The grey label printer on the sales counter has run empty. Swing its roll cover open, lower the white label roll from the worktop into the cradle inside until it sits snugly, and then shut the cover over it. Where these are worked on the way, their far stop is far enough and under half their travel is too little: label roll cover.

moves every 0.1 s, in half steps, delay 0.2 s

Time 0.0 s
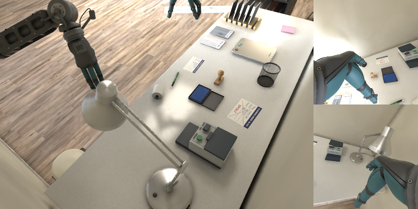C551 R441630390507600506541502409096t515488623i521606624m504606625r487607622e340602393 L522614460506599488406510532096t515512623i521394624m504394625r487393622e461611548

hold
B500500496
B500500485
B500500470
B500500455
B500500443
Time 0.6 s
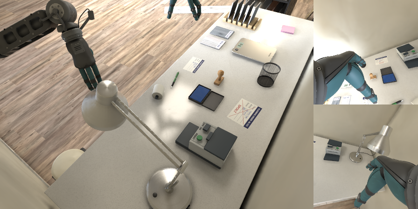C551 R438630389508600505537502407096t515488623i521606624m504606625r487607622e337602395 L521614455506599487407510536096t515512623i521394624m504394625r487393622e464611545

B500500433
B500500426
B500500423
B500500424
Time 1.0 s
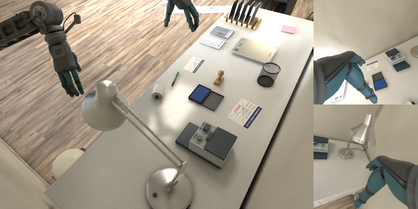C551 R421630384509600504519502402096t515488623i521606624m504606625r487607622e322602409 L515614434503599487415510552096t515512623i521394624m504394625r487393622e475611533

B500500428
B500500435
B500500445
B500500458
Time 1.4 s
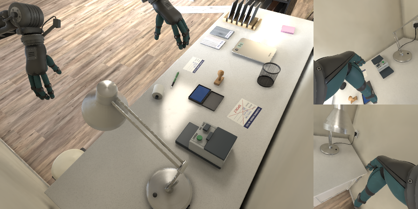C551 R398630382509600502497502400096t515488623i521606624m504606625r487607622e309602427 L501614409500599486429510570096t515512623i521394624m504394625r487393622e484611516

B500500472
B500500487
hold
hold
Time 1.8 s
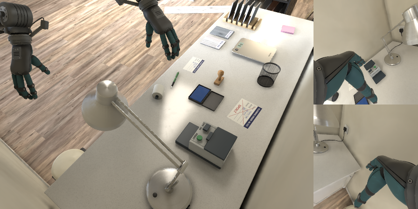C551 R391630382509600501490502401096t515488623i521606624m504606625r487607622e305602435 L496614403499599486434510575096t515512623i521394624m504394625r487393622e487611509

hold
hold
hold
R500504500 L500504500
R500512500e500512500 L500512500e500512500
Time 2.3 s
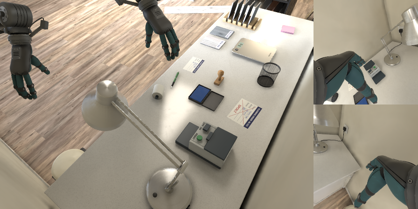C551 R392630382509600501490502401096t515488623i521606624m504606625r487607622e305602435 L496614403499599486434510575096t515512623i521394624m504394625r487393622e487611509

R500524500e500524500 L500524500e502524499
R500532500e500536500 L500532500e501536497
R500540500e500540500 L500538500e500540500
R500548500e498542501 L500548500e498544504
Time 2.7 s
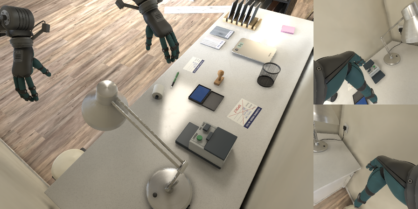C551 R392634382509600501490502401096t515488623i521606624m504606625r487607622e305607435 L496619403499599486434510575096t515512623i521394624m504394625r487393622e487615509

R500554500e498542504 L500554500e497544507
R500548500e499542503 L500550500e498542504
R500544500e500542500 L500544500e500542500
R500540500e500542500 L500542500e502542499
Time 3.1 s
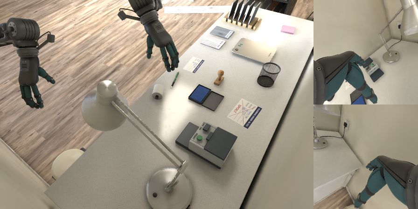C551 R392645383509600501490502401096t515488623i521606624m504606625r487607622e305615436 L496629403499599486434510575096t515512623i521394624m504394625r487393622e487624510

R500542500e500542500 L500542500e500544500
R500540500e500542500 L500540500e500544500
R500544500e500542500 L500542500e500542500
R500542500e500542500 L500542500e500542500
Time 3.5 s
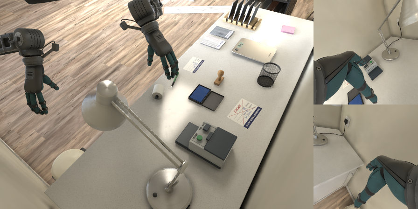C551 R392653383509600501490502401096t515488623i521606624m504606625r487607622e305624436 L496638403499599486434510575096t515512623i521394624m504394625r487393622e487633510

R500540500e500542500 L500542500e500542500
R500538500e500542500 L500538500e501542497
R500542500e500542500 L500542500e500542500
R500542500e500542500 L500542500e500542500
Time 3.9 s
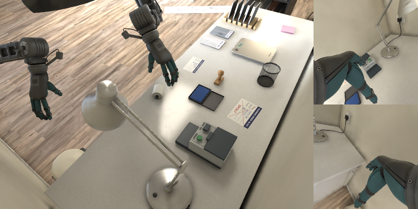C551 R392662382509600501490502401096t515488623i521606624m504606625r487607622e305633436 L496646403499599486434510575096t515512623i521394624m504394625r487393622e487641510

R500544500e500542500 L500544500e500542500
R500542500e500542500 L500540500e502542499
R500542500e500542500 L500542500e500544500
R500542500e500542500 L500542500e500544500
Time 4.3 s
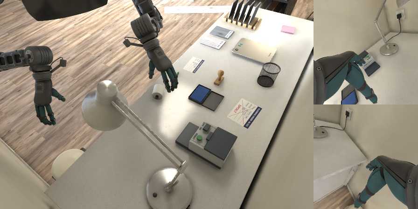C551 R392671382509600501490502401096t515488623i521606624m504606625r487607622e305642436 L496655403499599486434510575096t515512623i521394624m504394625r487393622e487650510

R499542498e500544500 L500542500e500544500
R500542500e500544500 L500542500e500544500
R500542500e500544500 L500542500e500544500
R500542500e500544500 L500542500e500544500
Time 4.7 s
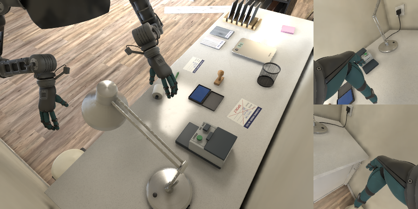C551 R392680382509600501490502401096t515488623i521606624m504606625r487607622e305650436 L496664403499599486434510575096t515512623i521394624m504394625r487393622e487659510

R500542500e500544500 L500542500e500544500
R500542500e500544500 L500542500e502544499
R500536500e501544497 L500536500e502544496
R500526500e502538496 L500526500e503538493
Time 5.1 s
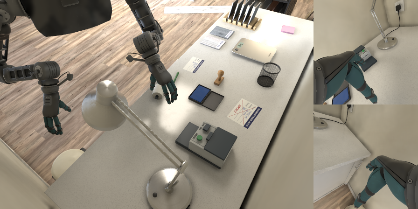C551 R392688382509600501490502401096t515488623i521606624m504606625r487607622e305660436 L496673403499599486434510575096t515512623i521394624m504394625r487393622e487668510

R500516500e501524497 L500516500e501524495
hold
hold
hold
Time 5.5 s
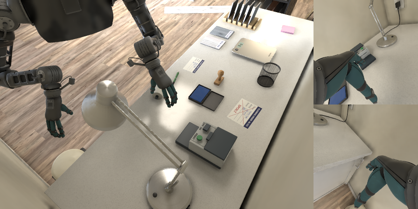C551 R392692382509600501490502401096t515488623i521606624m504606625r487607622e305665435 L496677403499599486434510575096t515512623i521394624m504394625r487393622e487674509

Rm500498500
Ri498500500m500481499r500489501
Ri496500500m500456485r500458494
Ri495500500m502445462r502437467
Rm502459456r503450448
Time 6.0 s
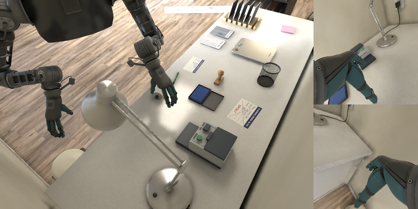C551 R392692382509600501490502401096t515488623i520606624m504594625r487599622e305665435 L496677403499599486434510575096t515512623i521394624m504394625r487393622e487673509

Ri498500500m502483469r502478458
Rr501496479
Rm500499494r500499493
Rm500500496r500500495
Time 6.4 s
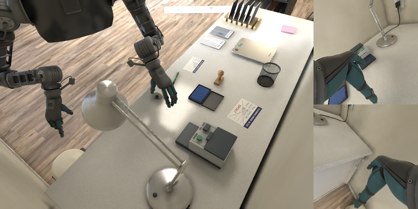C551 R392692382509600501490502401071t515488623i516605624m506544579r490540573e305665435 L496677403499599486434510575096t515512623i521394624m504394625r487393622e487673509

Rm500500497r500501496 Lm500502500
Li498500500m500519499r500511501
Li496500500m500544485r500542494
Li495500500m502555462r502563467
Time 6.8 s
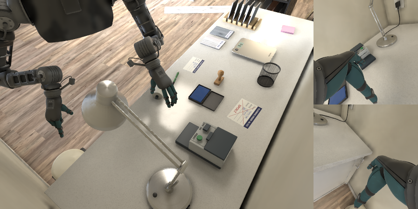C551 R392692382509600501490502401072t515488623i515605624m506544575r490540566e305665435 L496677403499599486434510575096t515512623i521394624m504395625r487393622e487673509

Lm502541456r503551448
Li498500500m502517469r503523456
hold
Lm500501494r500500492
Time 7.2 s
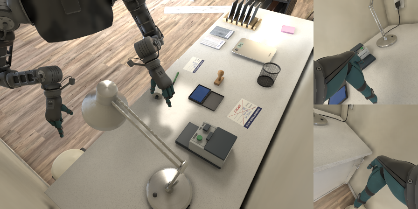C551 R392692382509600501490502401072t515488623i515605624m506544575r490540566e305665435 L496677403499599486434510575071t515512623i516396624m506456581r490461575e487673509

Rt500501500i500499500 Lt500499500i500501500m500500496r500499496
R511500498t500512501i500489501 L504500495t500488501i500511501
R527498495t500512501i500488501 L512500488t500486501i500512501
R553494491499498498500t500515501i500485501 L520500479500502500500t500487499i500515495
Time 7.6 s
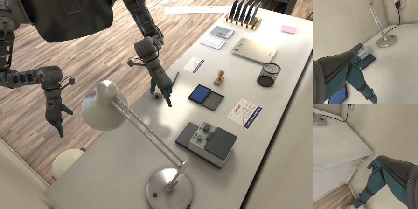C551 R392692382509600501490502401070t515489623i515604624m506544575r490540566e306665435 L496677403499599486434510575070t515511623i516396624m506456575r490460567e488673509

R577488488497496499500t500503501i500496501 L527500472501506497500t500489493i500514488
R598484487495490499500t500511501i500488501m500500498r500500499 L535498465501512495500t500487485i500513483
R614478487493486500500t500504500i500496500m500500499r500499500 L543494455501518495500t501488491i500504498m500500499
R621476487492482498500t500501499i500498499r500500501e603518454 L549490449502526492500t500489497i500508499m500500497r500500497
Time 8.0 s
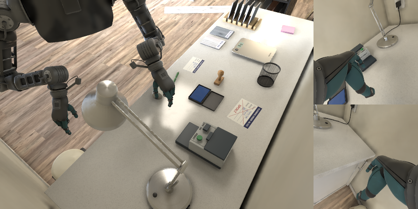C551 R404691381509600500492501400049t515502625i515590626m506544575r490540566e321672430 L500677398500599487436510577041t515493620i516418616m506456575r490460566e491673504

R622472489489478497500t500500499i500502499m500500501r500500501e596508453 L553486444503536489500t500498494i500501496m500501500r499500500
R621470492486474497500t500505500i500493500r500500499e589502458 L553484444503542486500t500497496i501505496m500500499r500500499
R622470493485472495500t501516499i501483499m500500497r500500497e585496462 L550482448503544486500t500492495i501507497m500500497r500500498
R622470493485470495500t500501500i500501500m500499500r500501500e580490463 L546484453503546486500t500502501i500499500m500500501r500500501
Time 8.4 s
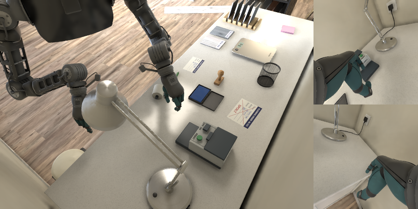C551 R429685378511599495506494400043t515507624i515586625m506544574r490540566e342674421 L511675387504599488455512588026t516482610i516424610m506457573r490460565e502668496

R620468493485468495500t499496500i499508500m500500501r500500501e574484464 L544484457503546486500t501497497i501503496m500500499r500500499
R619468496482466494500t499492500e571482466 L541484459502546485500t500507498i499493498m500500503r500500502
R619470496482464494500e566478467 L538484463502546485500
R621472494482464494500e565474468 L536488464505546485500
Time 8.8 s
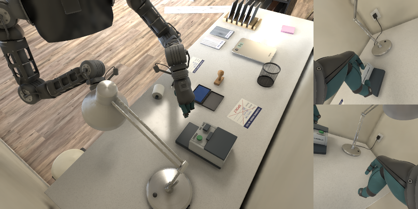C551 R454679376515598487527483405038t515510625i515584625m506543574r490540566e358671413 L521671378511599489487512598022t516479608i517428608m506456572r490460565e513661490

R621472494482462494500e565468468 L536490464505546485500
R621474494482462494500e561466470 L538492463502546485500
R621478494481462493500e559460466 L538496465502548485500
R623486495481462493500e557440444 L537500468503544486500
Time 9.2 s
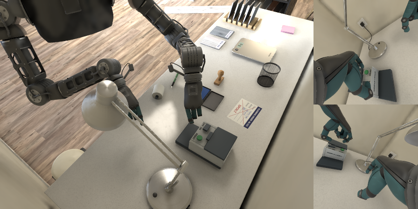C551 R480673375523595479549470418041t515508624i515585625m506544574r490540566e372665407 L529669370518598487520509597030t516484607i516422608m506456575r490460566e520653482

R625494494482462494500e556414424 L536506467503540486500
R613504490485468495500e559404427 L532514469503534489500
R599514489488476496500e559410450 L530522472502526492500
R576524491493484497500e553430475 L524524481501516495500
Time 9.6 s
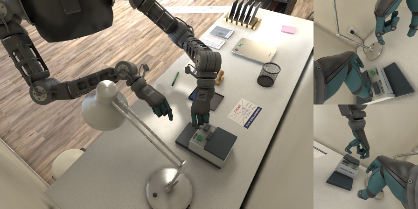C551 R506670374532591474567459439041t515508624i515585625m506544574r490540566e385649394 L536669363524596483549503587030t516484607i516422608m506456575r490460566e523647474

R554524493498490497500e543450490 L515522486501508497500
R529520494e524472497 L508514493501504497500
L503508498
R502504499500500500500 L500502500500500500500
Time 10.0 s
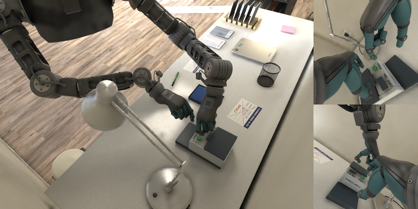C551 R521674372537589473572455448041t515508624i515586625m506544574r490540566e394638391 L541674359525595482559500581030t516484607i516422608m506456575r490460566e523646470

hold
R500500500 L500500500
hold
hold
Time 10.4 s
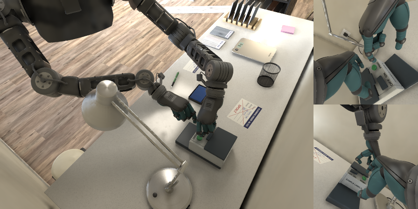C551 R521675372537589473572455448041t515508624i515586625m506544574r490540566e394638391 L541674359525595482559500581030t516484607i516422608m506456575r490460566e522646469

R505510497e505496501 L502510499502500503500
R512526493e516488504 L503524498507500508500
R522540489500502500500e527488514 L504538495509500511500
R527548486e534496529 L505544492508500514500
R522550489500502500500e530504533 L504546495507498512500
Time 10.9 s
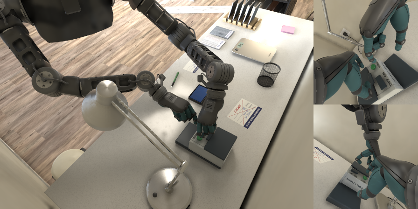C551 R523679371537589473572455448041t515508624i515586625m506544574r490540566e397636392 L542678358521597485559500581030t516484607i516422608m506456575r490460566e522645467

R511544495 L505538497
R502536499 L505526497
R495530503 L509512495
R491528505 L509504495
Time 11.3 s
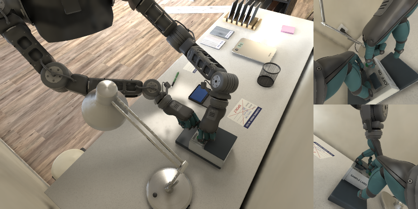C551 R526688369536589473572455447041t515508624i515586625m506544574r490540566e402637398 L542686358515598489558500582030t516484607i516422608m506456575r490460566e520646464

R489534505
R490534503i501494501 L500502500
Ri502489501
Ri503485502
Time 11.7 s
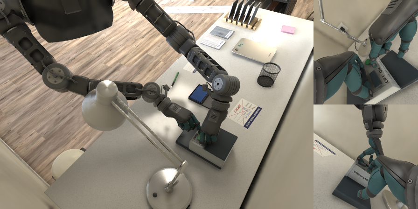C551 R526691371538588472571452448046t515508624i513595624m506544574r490540566e400640399 L544686357516598488558500581030t516484607i516422607m506456575r490460566e520645463

R493522497i504482502 Li500499501
Ri504480502
Ri504478502 Lt500499500i500500501
Ri504476502 Lt500495500i500504501
